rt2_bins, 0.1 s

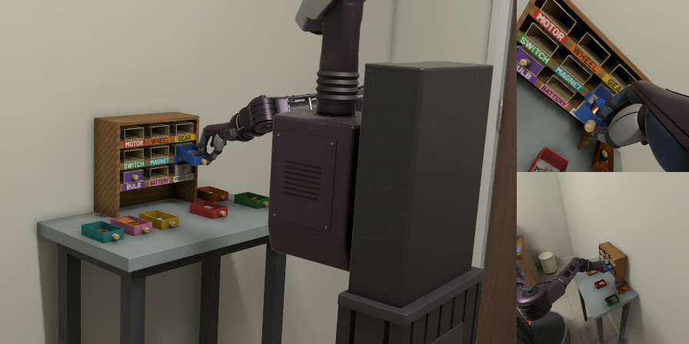R 564 -273 978, 41 -1 -91, 91 -6 41, 0, tips 12 34 104, 20 44 105, 6 42 105, -9 36 47, -18 35 42. Base. Camera -572 975 1297, 61 -77 -20, -78 -63 5

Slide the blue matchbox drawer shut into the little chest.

0 129 127 129 128 132 130 255 128 128 128 128 128 128 128 128 128 128 128 128 128 128 128 128 128 128
